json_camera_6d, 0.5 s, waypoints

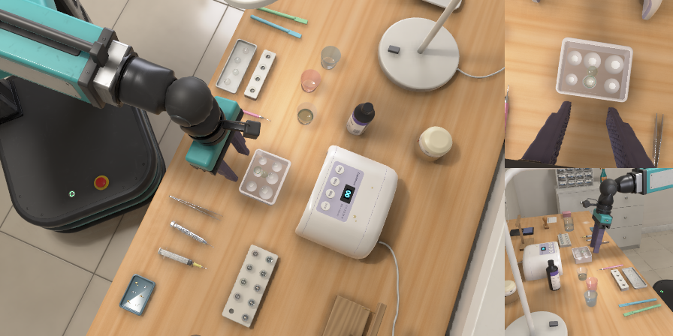R -32 -10 933, 24 34 91, -39 89 -23, 49. Camera 944, -1 -25 -97
{"arm": {"position": [-0.032, -0.010, 0.933], "rotation": [0.888, 0.302, -0.347, -0.393, 0.891, -0.228], "gripper": 0.049}}

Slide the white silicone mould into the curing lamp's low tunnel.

{"arm": {"position": [-0.006, 0.006, 0.938], "rotation": [0.882, 0.222, -0.415, -0.339, 0.911, -0.234], "gripper": 0.049}}
